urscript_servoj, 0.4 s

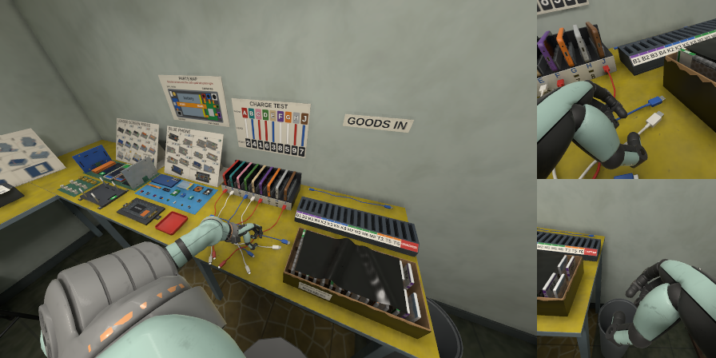R joints -6 63 6 128 88 -64 60, 381 -285 1015, 2 57 -82, 100 -3 0, 14, tips 14 21 91, 14 58 92, 6 37 62. L joints -25 38 11 116 73 -50 37, 326 368 862, 19 -54 -82, -94 -34 0, 14, tips 14 -21 90, 14 -58 92, 5 -36 62. Torso joints 318. Base. Head 43 35. Camera 83 60 1461, 56 56 -61, 69 -73 -4
servoj([-0.1061, 1.0926, 0.1022, 2.2381, 1.5375, -1.1120, 1.0487]) # right
rq_move(212) # right
set_thumb([0.014, 0.021, 0.091]) # right
set_index([0.014, 0.058, 0.092]) # right
set_middle([0.006, 0.037, 0.062]) # right
servoj([-0.4435, 0.6588, 0.1932, 2.0240, 1.2756, -0.8800, 0.6434]) # left
rq_move(212) # left
set_thumb([0.014, -0.021, 0.090]) # left
set_index([0.014, -0.058, 0.092]) # left
set_middle([0.005, -0.036, 0.062]) # left
set_torso([0.318])
set_base([0.000, 0.000, 0.0000])
set_head([0.7577, 0.6176])

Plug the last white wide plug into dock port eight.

servoj([-0.1060, 1.0918, 0.1013, 2.2382, 1.5361, -1.1120, 1.0490]) # right
servoj([-0.4381, 0.5792, 0.1655, 1.9727, 1.1742, -0.8328, 0.6317]) # left
rq_move(211) # left
set_middle([0.005, -0.036, 0.063]) # left
set_base([0.000, 0.000, -0.0003])
